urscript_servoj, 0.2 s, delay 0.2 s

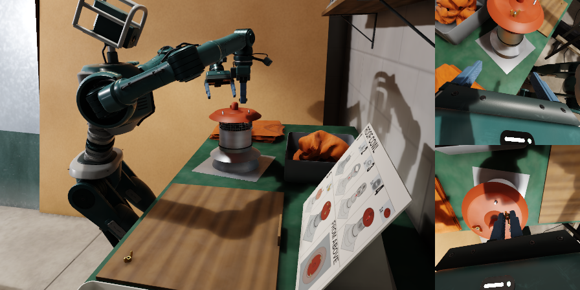R joints 114 24 -94 77 -70 101 62, 502 -113 1088, -1 -2 -100, -13 -99 2, 12. L joints 129 63 -124 109 -38 55 -54, 441 173 1056, 11 -71 -69, -99 -15 1, 104. Torso joints 346. Base. Camera 362 -1238 1311, 4 94 -33, 100 -5 -3
servoj([1.9843, 0.4210, -1.6438, 1.3508, -1.2233, 1.7656, 1.0812]) # right
rq_move(228) # right
servoj([2.2570, 1.1025, -2.1605, 1.8958, -0.6595, 0.9582, -0.9363]) # left
rq_move(14) # left
set_torso([0.346])
set_base([0.000, 0.000, 0.0000])

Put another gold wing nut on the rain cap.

servoj([1.9487, 0.3512, -1.6446, 1.2765, -1.2508, 1.7344, 1.0193]) # right
rq_move(254) # right
servoj([2.2564, 1.1029, -2.1600, 1.8960, -0.6587, 0.9581, -0.9371]) # left
set_base([0.000, 0.000, 0.0003])
